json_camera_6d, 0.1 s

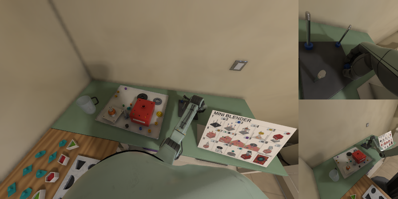R 401 106 874, -3 66 75, 87 -35 34, 25, tips 19 34 149, 31 78 149, 8 78 150, -13 48 78. Base. Head -29 49. Camera 773, 0 -65 -76
{"arm": {"position": [0.401, 0.106, 0.874], "rotation": [-0.485, -0.667, 0.565, 0.874, -0.350, 0.337], "gripper": 0.025, "thumb": [0.019, 0.034, 0.149], "index": [0.031, 0.078, 0.149], "middle": [0.008, 0.078, 0.150], "ring": [-0.013, 0.048, 0.078]}, "base": [0.000, 0.000, 0.000], "head": [-0.499, 0.861]}

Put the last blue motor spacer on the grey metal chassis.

{"arm": {"position": [0.401, 0.106, 0.873], "rotation": [-0.485, -0.667, 0.565, 0.874, -0.350, 0.337], "gripper": 0.026, "thumb": [0.020, 0.034, 0.149], "index": [0.031, 0.078, 0.149], "middle": [0.008, 0.079, 0.150], "ring": [-0.013, 0.048, 0.080]}, "base": [0.000, 0.000, 0.000], "head": [-0.499, 0.861]}
